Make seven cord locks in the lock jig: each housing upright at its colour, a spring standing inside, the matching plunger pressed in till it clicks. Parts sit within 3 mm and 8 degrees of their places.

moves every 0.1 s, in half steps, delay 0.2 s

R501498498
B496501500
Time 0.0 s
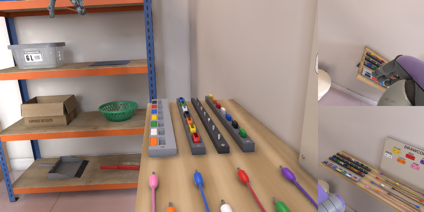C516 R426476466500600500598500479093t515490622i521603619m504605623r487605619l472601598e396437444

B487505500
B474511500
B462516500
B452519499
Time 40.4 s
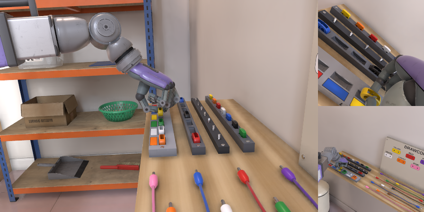C516 R497545395500600500600500501000t518538603i518561604m507533574r492529568l483531560e445496383

R499506497
hold
hold
Rt500502499i500499500
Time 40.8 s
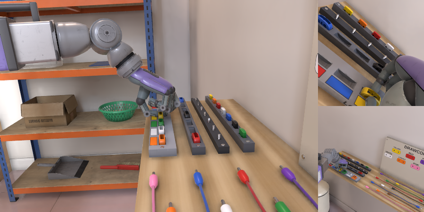C516 R497548395500600500600500501000t518538603i518561604m507533574r492529568l483531560e445498383

Rt500501500r500500499l501500500
Rt500499500i500501500r500500501l500500501
Rr499500500l500500501
Rt500499500i500502500r500500499l500500501
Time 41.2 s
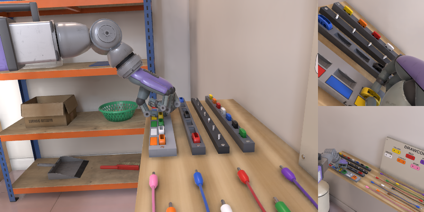C516 R497548395500600500600500501000t518538603i518561604m507533574r492529568l483531560e445498383

Rt500499500r500500499l500500499
Rt500497501i499503501
Rt500498500i499503501
Ri499503501l501500500
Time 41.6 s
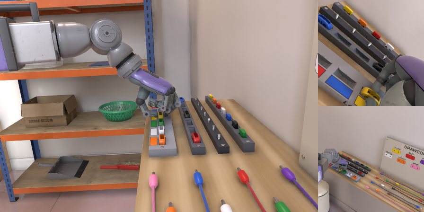C516 R497548395500600500600500501000t517537604i519563604m507533574r492529568l483531560e445498383

hold
R498496499i499502501
R498486499
R500478500
R501474503t500498500i500499500m500501503r500500503l499501504
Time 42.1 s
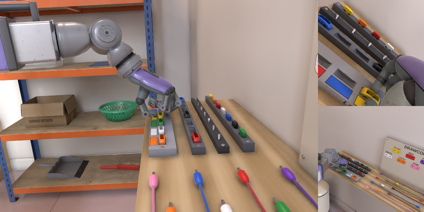C516 R497547395500600500600500501000t518535604i518566605m507533574r492529568l483531559e445498383

R508476515i500498499m500502506r500500505l499501508
R520480544t500497500r499500506
R533484571r499500505l500501504
R540492588i500499500m500501503r499501503l500501502
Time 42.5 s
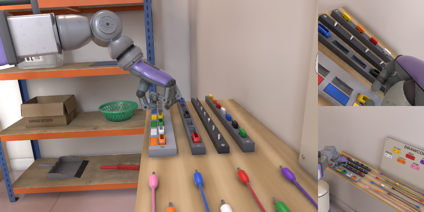C516 R498543398500600500600500501001t518533604i518565605m507534578r492529572l482532564e446494384

R544496597m500501503r500501502l500501502
R545498600r500501502
R541500594m499501503r500501502
R535504579m499501503l500500501
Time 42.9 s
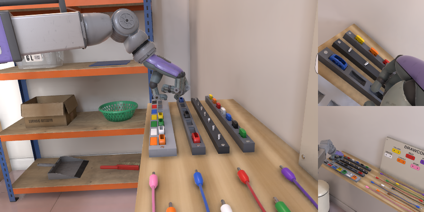C516 R506542415500600500600500501003t518532604i518564605m507535582r491530576l482533568e454493398

R527510561l500500503
R516518535m500501503
R506522514
R501522503
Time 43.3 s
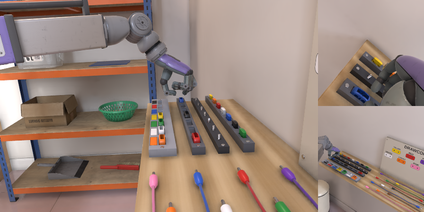C516 R512543429500600500600500501003t518532604i518564605m506536585r491531578l482533569e462494413

R498518499
R498510499
hold
hold
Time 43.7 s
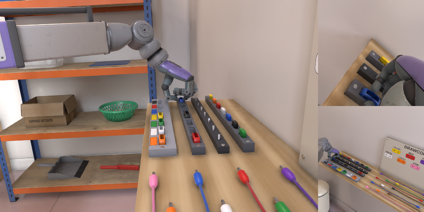C516 R513548431500600500600500501004t518532604i518564605m506536587r491531578l481533571e463497415

hold
Rt500504500i501496499
Ri501495499
Rt500504500i500499500
Rt500503500i500501500
hold
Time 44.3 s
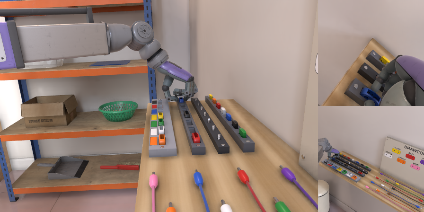C516 R513548431500600500600500501001t518534604i518563605m506536587r491531578l481533571e463498415

hold
Rt500502500
hold
Rt500502500
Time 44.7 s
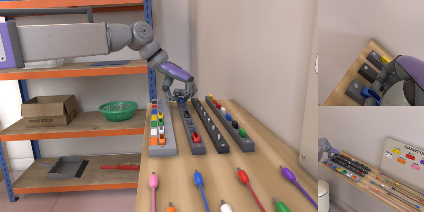C516 R513548432500600500600500501000t518537604i518564605m506536587r491531578l481533571e463498415

hold
hold
Rt500498500i500499500
Rt500499499i500496499m500499498r500500498l501499499
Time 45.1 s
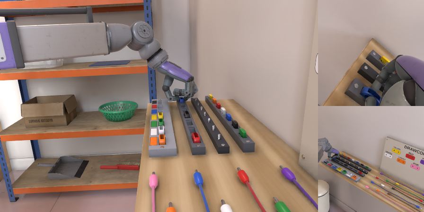C516 R513548432500600500600500501000t518539604i518564605m506536587r491531578l481533571e463498415

Rt500500498i500496498m500498496r500499496l502499496
Rt500502499i500496498m500498496
Ri501496498m500498496r500499496l502499496
Rm500498496r500499496l501499496
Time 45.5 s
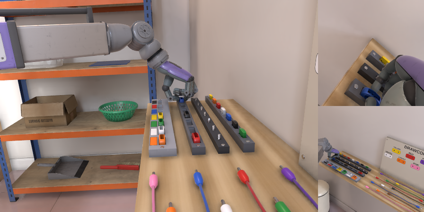C516 R513548432500600500600500501000t517538603i518563605m506535584r491531576l482532568e463498415

Rm500498496r500499496l501499496
R496492498m500499496r500499496
R496484498m500499496r500499496l501500498
R496472495r500499496l501501498
R494464490t500502498m500500497
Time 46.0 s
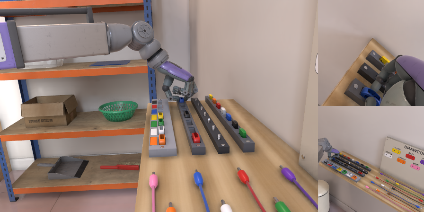C516 R513548431500600500600500501000t518538603i519563605m506533579r492529572l483530563e463498415

R480466469r500500497
R462476444m500501498
R446486422t501503499
R440494412r500500497
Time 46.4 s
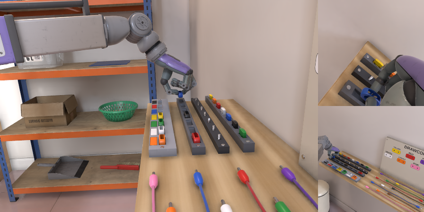C516 R511542429500600500600500501000t517538603i519562604m506533575r492529569l484531560e461493413

R443502419
R453508430
R468514454
R482520475
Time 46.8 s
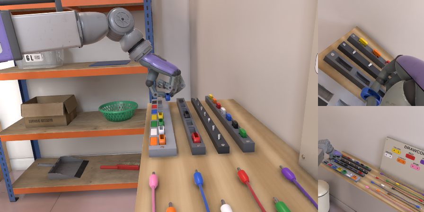C516 R501541414500600500600500501000t518538603i519562604m506533574r492529568l484531560e450492398

R493522492
R499520497
R501516498
R499512497
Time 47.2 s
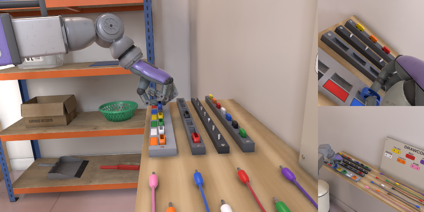C516 R496545407500600500600500501000t518538603i519562604m506533574r492529568l484531560e445495393

R498508499
hold
hold
hold
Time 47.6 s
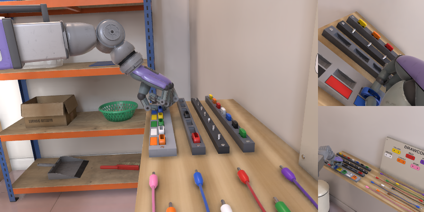C516 R497548407500600500600500501000t518538603i519562604m506533574r492529568l484531560e446498393

Rt500502499i500499500r500500499
Rt500501500l500500501
Rt500499500i500501500r500500499l500500499
Rr500500499l501500500
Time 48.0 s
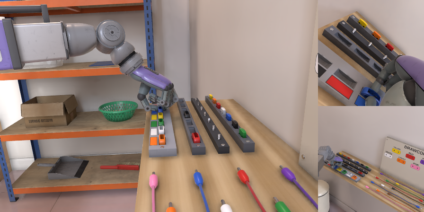C516 R496548407500600500600500501000t518538603i519562604m506533574r492529568l484531560e446498393

Rt500498500i500501500r499500500l501500500
Rt500498501i500501500r500500501l500500501
Rt500498500i500502500r499500500
Ri499503501r500500499
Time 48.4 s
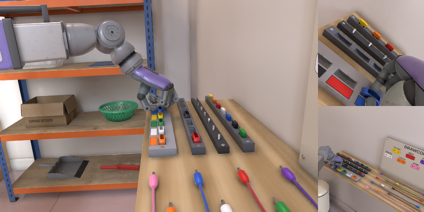C516 R496548407500600500600500501000t518537603i519563604m506533574r492529568l484531559e446498393

Ri500502500r500500499
hold
R499496497
R499486497
R499476497t500498500i500499500m500500503r500500502l500500502
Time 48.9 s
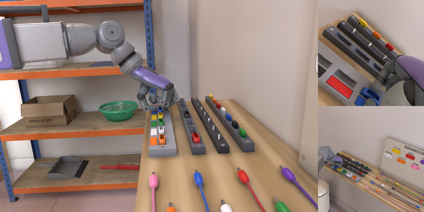C516 R496548407500600500600500501000t518535603i519565604m506533574r492529568l483531560e446498393

R501474494t500497500m500501507r500500503l500500505
R506476480m500502509l500500504
R514480451i499499501m500503508r500501503l500500506
R525484423m500502506r500501503l500500505
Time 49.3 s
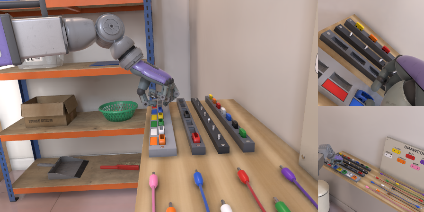C516 R497544407500600500600500501001t518533603i519564604m506533579r492529571l483531562e446495392

R531492406r499501503
R534496396t500499501r499501503
R533500393r499501503l500501502
R533498393m500501501l500501502
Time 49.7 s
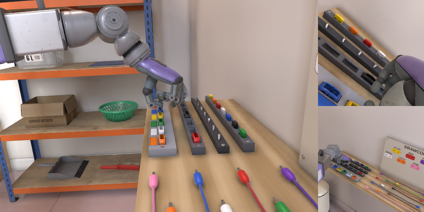C516 R502542392500600500600500501003t518532603i518564605m507536586r492530575l482531567e450493382

R535498394l500501502
R533500398l500501502
R527506413l500501502
R519510433
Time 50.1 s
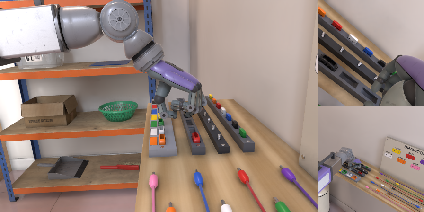C516 R509542371500600500600500501004t518532604i518564605m507536587r491531578l482531569e456493365

R511518461
R505524482
R501524494
R498518499
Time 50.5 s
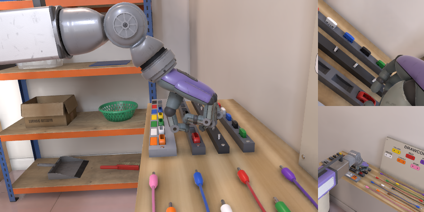C516 R513545360500600500600500501004t518532604i518564605m507537587r491531578l482532570e460495354

hold
R498502499
hold
hold
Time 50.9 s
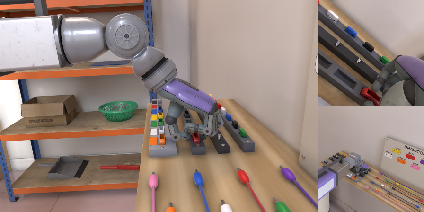C516 R513548359500600500600500501004t518532604i518564605m507537587r491531578l482532570e460498354

R498498499t499502500i500497499
Rt500505500i501495499
Ri500499500
hold
R496498498t500502500
hold
Rt500502500
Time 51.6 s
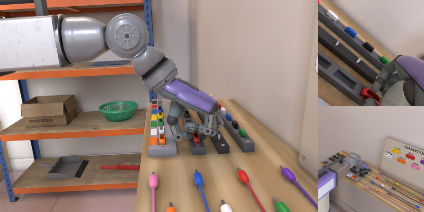C516 R513548359500600500600500501000t518536604i518563605m507537587r491531578l482532570e460498354

hold
R498498499t500502500
hold
Rt500499499i501497498m500499499l501500500
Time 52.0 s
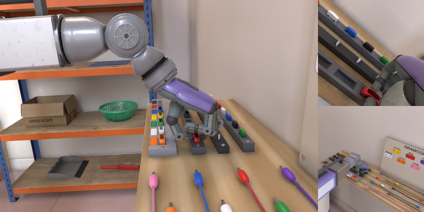C516 R513548359500600500600500501000t518538604i518564605m507537587r491531578l482532570e460498354

Rt500500498i501495497m500498496r500499496l501500497
Rl502499496
Rt500501499m500498496r500499496
Rm500498496r500499496l502499496
Rm500498496r500499496l501499496
R496494498m500499496r500499496
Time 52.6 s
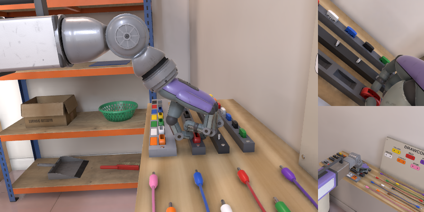C516 R514548359500600500600500501000t518537603i518563605m507534583r491530575l483531566e460498354

R496488498m500499496r500499496l501500498
R497478501m500499496r500499496l501501498
R497470505t500502499m500500497
R493466517t500503499i500498500m500500497r500500497
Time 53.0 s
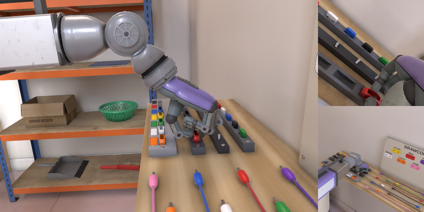C516 R513547359500600500600500501000t518537603i519561604m507533578r491529571l483530562e460497354

R485472546
R476480576r500500497
R472490598
R471494604i501497499
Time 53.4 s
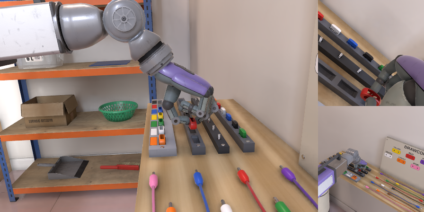C516 R512541366500600500600500501000t517538603i518561604m507533574r492529569l483531560e459493357

R470498606r500501498
R470498606
R470498606
R469498608t501504498r500500497
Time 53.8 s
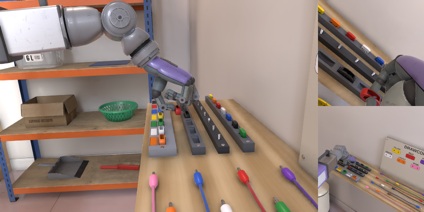C516 R506541386500600500600500501000t517538603i519561604m507533574r492529568l483531560e454492374

R469498608
R470500601
R476504585
R482510565
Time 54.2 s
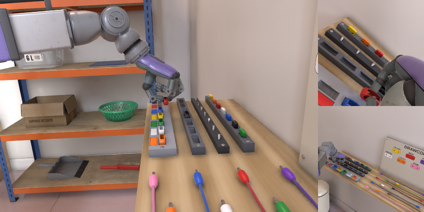C516 R500541407500600500600500501000t518538603i519561604m507533574r492529568l483531560e449492391

R489516539
R494522515
R496520503
R498516499
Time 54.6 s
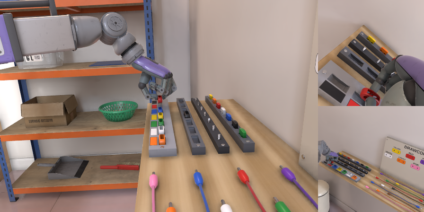C516 R497543419500600500600500501000t518538603i519561604m507533574r492529568l483531560e447494403

R498514499
R499512497
hold
hold
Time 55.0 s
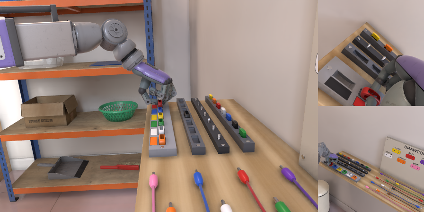C516 R496547419500600500600500501000t518538603i519561604m507533574r492529568l483531560e446497403

R498498499
hold
Rt500503499i500497499r500500498
Rt500501499i500499499r500500499l500500501
Rt500499500i500501500r499500500l500500499
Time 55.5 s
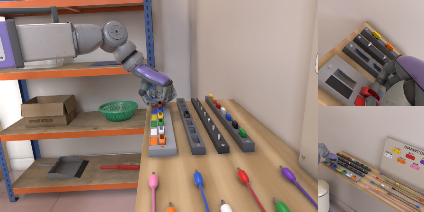C516 R496548419500600500600500501000t518538603i519561605m507533574r492529568l483531560e446498403

Rr499500500l501500500
Rt500499500i500501500r500500499l501500500
Rt500499500i500501500r501500500l500500501
Rt500498500i500502501
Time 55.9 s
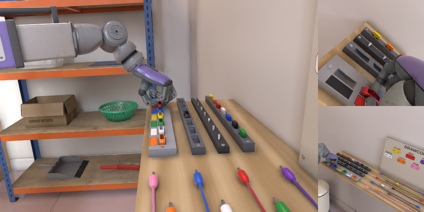C516 R496548419500600500600500501000t518537603i519562605m507533574r492529568l483531559e446498403

Rt500497501i500503501
Rt500498500
Ri499503501
hold
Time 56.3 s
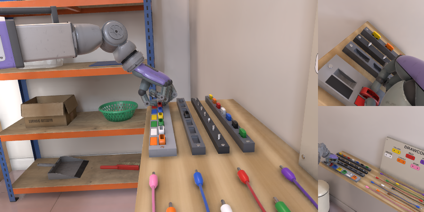C516 R496548419500600500600500501000t518535603i519563605m507533574r493529568l483531560e446498403

R499492497
R499482497
R502476496t500498500i500500499m500501503r499500502l500500502
R505476491i500498499m500502508r499500504l500500505
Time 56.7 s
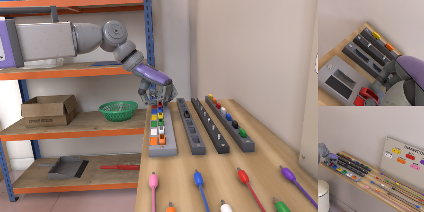C516 R496547419500600500600500501000t518535603i518566606m507533574r493529568l483531560e446497403

R517478471m500503509r499500505l500500504
R536482444t499498501m499502508r500500505l500500506
R552488421r500501503l500500505
R560494412m500501503r500501503
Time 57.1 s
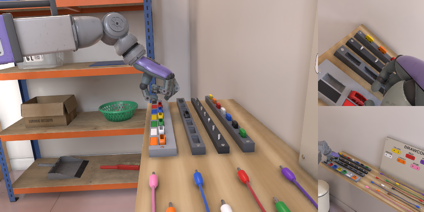C516 R499542416500600500600500501002t518533603i518564605m507535582r492529573l483531564e448494401

R554500418m500501502
R545506431m500501502r500501502l500501502
R529516452l500501502
R513522475l500501502
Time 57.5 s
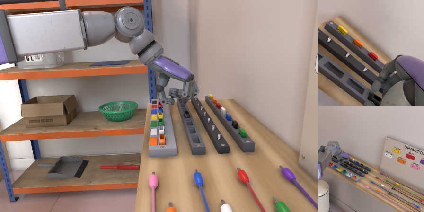C516 R510542400500600500600500501004t517531604i518564605m506536586r492530576l483531568e457493389

R503524490l500501502
R499520497
R498514499
hold
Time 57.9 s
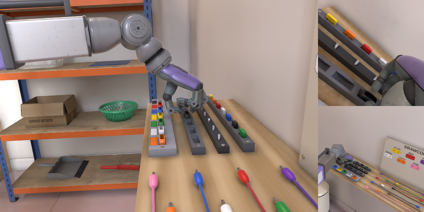C516 R513547395500600500600500501004t517531604i518564605m506536586r492531578l482532570e461496384

R498500499
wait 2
Rt500502500i500498500
R498496499t500505500i500496500
Rt500504500
Rt500502499i500498499
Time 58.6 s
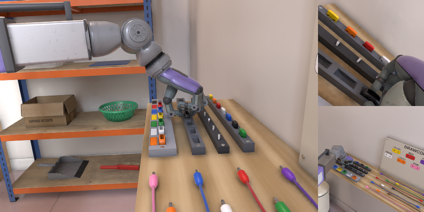C516 R513548395500600500600500501003t517532604i518564605m506536586r492531578l482532570e461498384

Rt501504497i501496497m500499497r500499497l501500498
Rm500498496r500499496l501499496
Ri501495497m500498496
Ri501495498m500498496r500499496l501499496
Rm500498496r500499496l501499496
Rm500499496r500499496
R498494499m500499496r500499496l501500497
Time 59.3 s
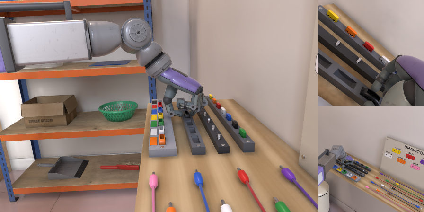C516 R513548395500600500600500501002t517532605i518564605m506534582r492530574l483531566e461498384

R498488499
R497478501m500500497r500500496l500501498
R495468504t500503499m500500497
R492466516i500499500
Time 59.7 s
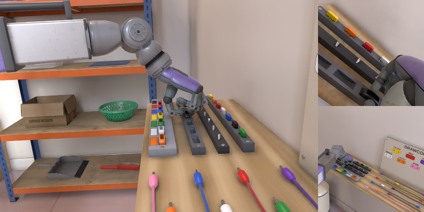C516 R513547395500600500600500501000t518535603i519561604m506533577r492529570l483531561e461497384

R488476523t500499502i500498501m500504511r499502509l499501511
R491488518t499501502i500496500
Rt499503501r499502508
Rt500504500i501495498
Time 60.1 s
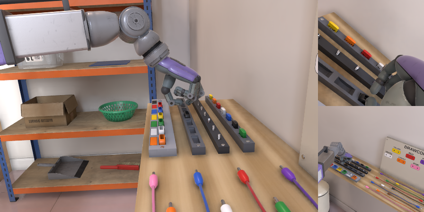C516 R512542398500600500600500501000t518537603i519559603m506533577r492529570l483531562e460493386

R499498497t500499500i499503501
R503498486t500494500i499507501
R509496473t500492502i498509502
R508502475i499506501
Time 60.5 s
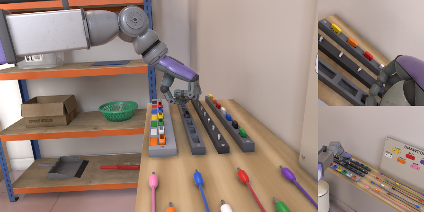C516 R511542399500600500600500501000t517540604i520555603m506536586r491531578l482532570e460493387

R505508487t500497500
R500518496
R498524499
R498524499
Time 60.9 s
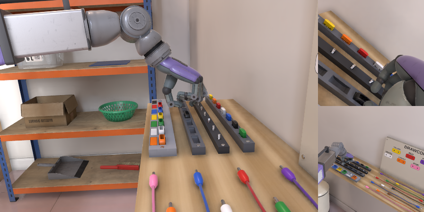C516 R513542395500600500600500501003t517532605i518563605m506537587r491531578l482532570e461493384

R498520499
R498512499
hold
hold
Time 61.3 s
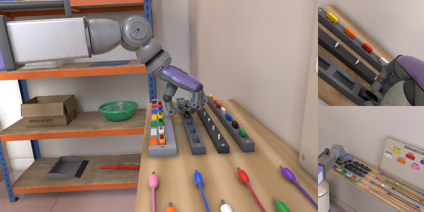C516 R513547395500600500600500501003t517532604i518564605m506537587r491531578l482532570e461497384

hold
Rt500503500
Rt500505500
hold
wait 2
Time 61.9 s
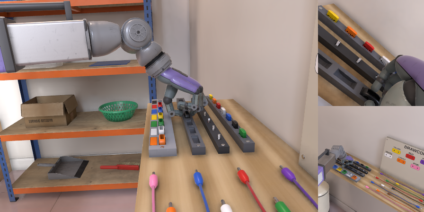C516 R513548395500600500600500501001t517534604i518564605m506537587r491531578l482532570e461498384

Rt500501500
Rt500501500
Rt500502500
hold
